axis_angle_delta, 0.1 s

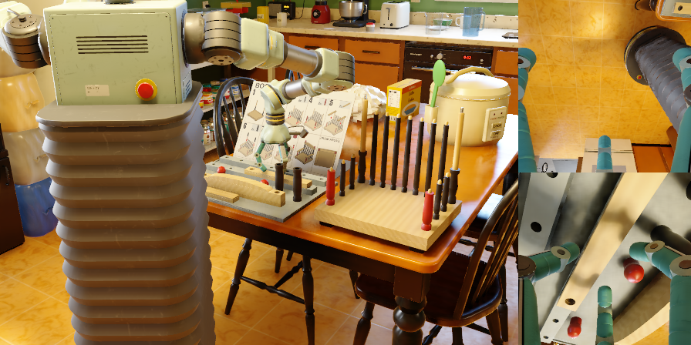R 443 -341 72, 0 -1 -100, -82 58 0, 60, tips 0 -38 147, 33 19 147, -33 19 146. L 511 254 464, 0 0 -100, 0 -100 0, 142, tips 0 82 147, 71 -41 147, -71 -41 147. Base. Camera -1241 -329 712, 93 2 -36, 2 -100 -2

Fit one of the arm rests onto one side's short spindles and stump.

right position: 0.0 0.0 -0.7; rotation: 0.37 -0.23 0.90 1.1; gripper: 6.0; thumb: 0.0 0.0 0.0; index: 0.0 0.0 0.0; middle: 0.0 0.0 0.0
left position: 0.0 0.0 0.0
base: 0.0 0.0 0.0
